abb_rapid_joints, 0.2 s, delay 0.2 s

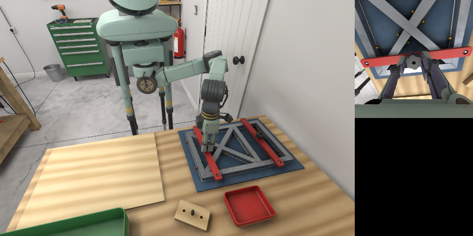R joints -75 107 80 105 71 95 -111, 668 160 914, 0 0 -100, 98 -20 0, 36. Torso joints 590. Base. Camera 1090 -77 1428, -75 21 -63, 28 96 -2
MoveAbsJ [-75.1,107.0,80.3,105.0,70.9,94.7,-110.5], vmax, fine, tool0;
g_MoveTo 36.1;
Set_torso [589.8];
Set_base [0.0,0.0,0.0];

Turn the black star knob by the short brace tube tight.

MoveAbsJ [-74.0,102.8,77.5,104.8,74.2,98.7,-59.6], vmax, fine, tool0;
g_MoveTo 26.2;
Set_base [0.1,0.1,0.0];
